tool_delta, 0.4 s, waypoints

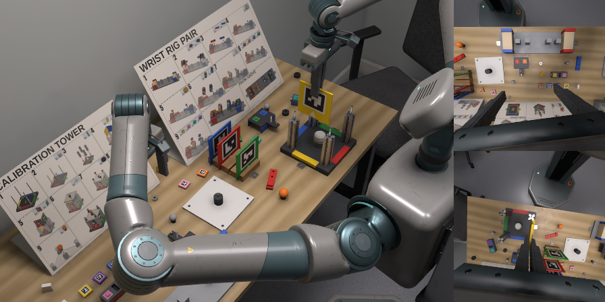R 229 992 1206, 0 100 0, -63 1 -78, 4. L -222 1017 870, 0 100 0, -51 0 -86, 128. Base. Camera 1275, -2 71 70, 100 3 0

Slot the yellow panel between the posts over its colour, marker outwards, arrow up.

R500499537499499500496 L500500500 B500500500
